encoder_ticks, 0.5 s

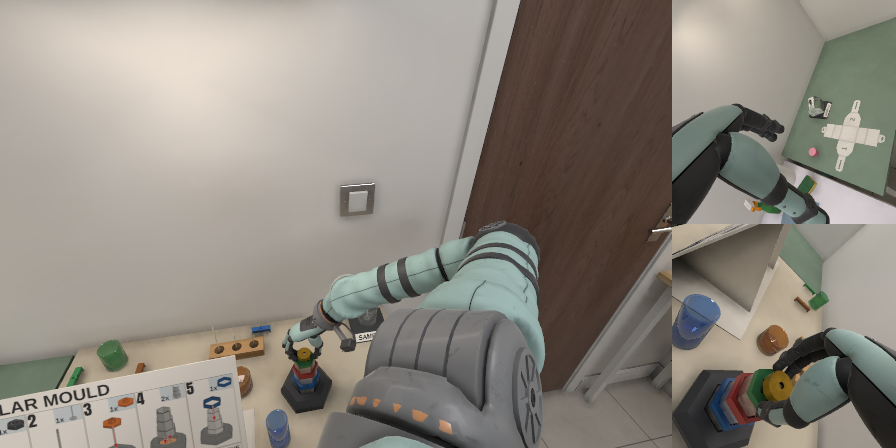R joints -30 75 -10 105 89 -25 -18, 262 -470 140, -1 -1 -100, 94 35 -1, 32, tips 13 17 105, 20 62 105, 6 62 105. L joints -27 92 66 110 134 -110 53, 306 468 598, 0 0 -100, -100 0 0, 81, tips 13 10 103, 18 -89 104, 3 -90 105. Torso joints 435. Base. Head -67 33. Camera 25 -83 787, 32 -77 -55, -92 -39 0
1706,2904,1939,3237,3061,1764,1847,32,13,17,105,20,62,105,6,62,105,1740,3100,2802,3299,3568,793,2650,81,13,10,103,18,-89,104,3,-90,105,435,0,0,2048,1283,2429

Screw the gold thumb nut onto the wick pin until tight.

1906,2823,1938,3016,3541,1177,1219,24,13,22,105,20,57,105,6,57,105,1741,3102,2799,3297,3566,796,2648,81,13,10,103,18,-89,104,3,-90,105,435,0,0,2048,1284,2429
